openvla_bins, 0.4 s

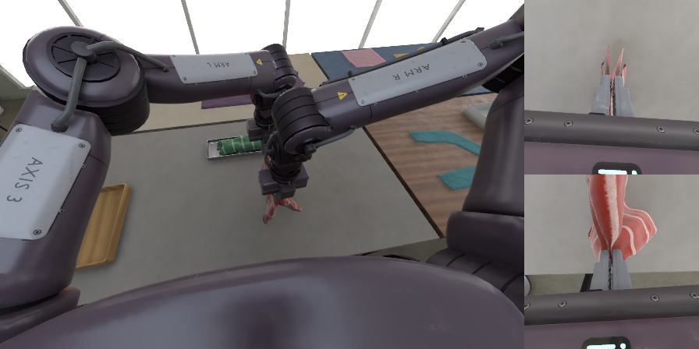R 50 63 503, 0 55 83, 98 -18 12, 3. L 12 -85 605, 0 55 83, 98 -18 12, 4. Base. Head -8 56. Camera 1461, 0 -55 -83

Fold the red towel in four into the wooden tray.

126 128 128 128 129 128 0 126 128 128 128 128 128 11 127 176 128 128 128
